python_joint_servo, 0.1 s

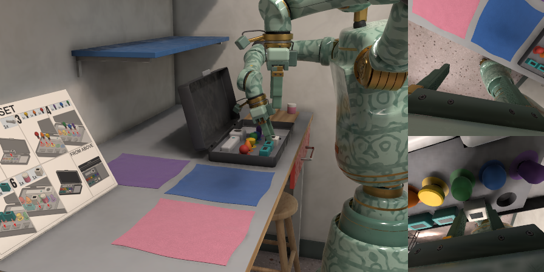R joints 105 23 -107 109 -96 85 -113, 373 -47 46, -36 8 -93, -21 -98 0, 41. L joints 18 129 4 121 156 -93 54, 383 376 267, 0 0 -100, 0 -100 0, 110. Torso joints 222. Base. Camera 438 1433 469, 11 -96 -27, -99 -11 -1
right.servo_j([1.841, 0.401, -1.869, 1.904, -1.669, 1.490, -1.971])
right.gripper.move(0.041)
left.servo_j([0.310, 2.252, 0.068, 2.110, 2.723, -1.621, 0.947])
left.gripper.move(0.110)
torso.move(0.222)
base.move(0.000, 0.000, 0.000)

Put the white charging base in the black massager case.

right.servo_j([1.832, 0.399, -1.875, 1.898, -1.674, 1.482, -1.971])
right.gripper.move(0.035)
